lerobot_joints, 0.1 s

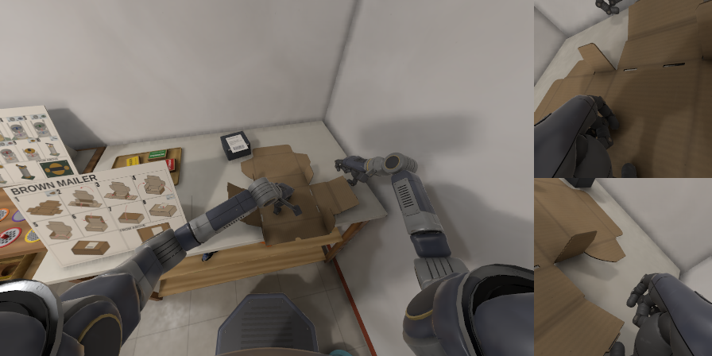R joints 59 46 -57 72 63 -61 -37, 587 -338 42, 12 5 -99, 88 45 13, 31, tips 15 15 107, 16 78 108, 6 43 75, -10 40 66, -22 39 59. L joints 10 40 -70 84 22 -64 25, 480 -80 -1, 0 0 -100, -80 60 0, 30, tips 16 -15 107, 16 -78 107, 6 -44 74, -10 -40 66, -21 -39 59. Torso joints 565. Base. Camera 107 -3 622, 64 -2 -77, -3 -100 0
{"right_j1.pos": 58.9, "right_j2.pos": 46.4, "right_j3.pos": -57.2, "right_j4.pos": 71.6, "right_j5.pos": 62.7, "right_j6.pos": -61.3, "right_j7.pos": -36.6, "right_grip.pos": 32, "right_thumb_x.pos": 15.0, "right_thumb_y.pos": 15.2, "right_thumb_z.pos": 107.2, "right_index_x.pos": 15.8, "right_index_y.pos": 78.2, "right_index_z.pos": 107.7, "right_middle_x.pos": 5.9, "right_middle_y.pos": 43.4, "right_middle_z.pos": 74.6, "right_ring_x.pos": -9.8, "right_ring_y.pos": 40.1, "right_ring_z.pos": 65.7, "right_little_x.pos": -21.5, "right_little_y.pos": 39.2, "right_little_z.pos": 59.4, "left_j1.pos": 10.5, "left_j2.pos": 39.7, "left_j3.pos": -69.8, "left_j4.pos": 83.6, "left_j5.pos": 22.3, "left_j6.pos": -63.6, "left_j7.pos": 25.3, "left_grip.pos": 32, "left_thumb_x.pos": 15.8, "left_thumb_y.pos": -15.4, "left_thumb_z.pos": 106.9, "left_index_x.pos": 15.9, "left_index_y.pos": -77.7, "left_index_z.pos": 107.5, "left_middle_x.pos": 5.9, "left_middle_y.pos": -43.8, "left_middle_z.pos": 74.3, "left_ring_x.pos": -10.1, "left_ring_y.pos": -40.3, "left_ring_z.pos": 66.2, "left_little_x.pos": -21.4, "left_little_y.pos": -38.9, "left_little_z.pos": 59.5, "t1.pos": 565.3, "forward.pos": 0.0, "left.pos": 0.0, "turn_left.pos": 0.0}

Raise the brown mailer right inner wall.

{"right_j1.pos": 59.4, "right_j2.pos": 46.5, "right_j3.pos": -56.0, "right_j4.pos": 75.0, "right_j5.pos": 63.9, "right_j6.pos": -62.7, "right_j7.pos": -35.7, "right_grip.pos": 31, "right_thumb_x.pos": 17.6, "right_thumb_y.pos": 15.3, "right_thumb_z.pos": 107.1, "right_index_x.pos": 15.7, "right_index_y.pos": 78.2, "right_index_z.pos": 107.8, "right_middle_x.pos": 6.0, "right_middle_y.pos": 43.9, "right_middle_z.pos": 73.8, "right_ring_x.pos": -9.4, "right_ring_y.pos": 40.2, "right_ring_z.pos": 65.8, "right_little_x.pos": -21.1, "right_little_y.pos": 38.5, "right_little_z.pos": 59.5, "left_j1.pos": 10.8, "left_j2.pos": 38.8, "left_j3.pos": -70.3, "left_j4.pos": 82.7, "left_j5.pos": 21.6, "left_j6.pos": -62.1, "left_j7.pos": 25.2, "left_grip.pos": 33, "left_thumb_x.pos": 17.1, "left_thumb_y.pos": -14.3, "left_thumb_z.pos": 108.0, "left_index_x.pos": 14.9, "left_index_y.pos": -77.7, "left_index_z.pos": 107.5, "left_middle_x.pos": 5.8, "left_middle_y.pos": -43.8, "left_middle_z.pos": 74.4, "left_ring_x.pos": -10.2, "left_ring_y.pos": -40.3, "left_ring_z.pos": 66.3, "left_little_x.pos": -21.0, "left_little_y.pos": -38.9, "left_little_z.pos": 60.1, "t1.pos": 564.5, "forward.pos": 0.2, "left.pos": 0.1, "turn_left.pos": 0.0}
